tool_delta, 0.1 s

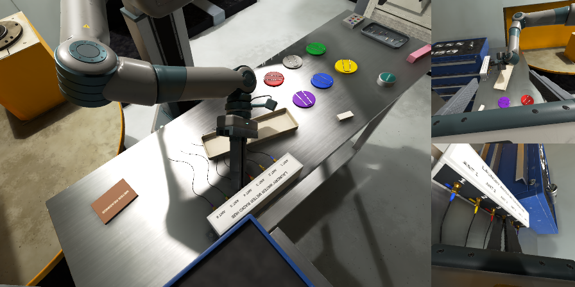R 0 566 238, -6 50 -87, -52 -76 -40, 7. L 300 308 614, -72 38 -58, -64 -5 77, 128. Camera 600, -8 84 54, 100 10 0

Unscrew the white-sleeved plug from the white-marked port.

R498500499500499500493 L500501500500500500500
